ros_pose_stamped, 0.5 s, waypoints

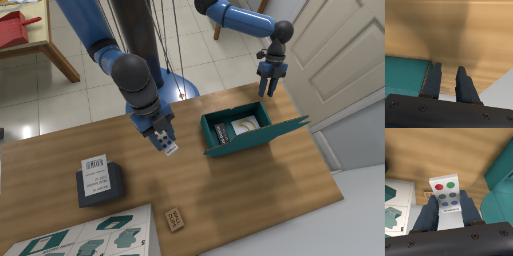R 535 -190 171, 46 1 -89, -14 99 -6, 39. L 532 272 46, 51 -30 -81, 46 89 -4, 28. Base. Camera 697 -230 699, -27 23 -93, 53 85 6
right_pose: {position: {x: 0.5348, y: -0.1897, z: 0.1711}, orientation: {x: -0.074, y: 0.969, z: -0.011, w: 0.235}}
right_gripper: {position: 0.0386}
left_pose: {position: {x: 0.5324, y: 0.2716, z: 0.0465}, orientation: {x: 0.216, y: 0.926, z: -0.092, w: 0.295}}
left_gripper: {position: 0.0280}
base: {forward: 0.0000, left: 0.0000, turn_left: 0.000}

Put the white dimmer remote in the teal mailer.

right_pose: {position: {x: 0.5769, y: -0.0093, z: 0.1401}, orientation: {x: 0.053, y: 0.978, z: -0.015, w: 0.203}}
right_gripper: {position: 0.0288}
left_pose: {position: {x: 0.5323, y: 0.2716, z: 0.0465}, orientation: {x: 0.216, y: 0.926, z: -0.093, w: 0.295}}
base: {forward: 0.0000, left: 0.0001, turn_left: 0.000}
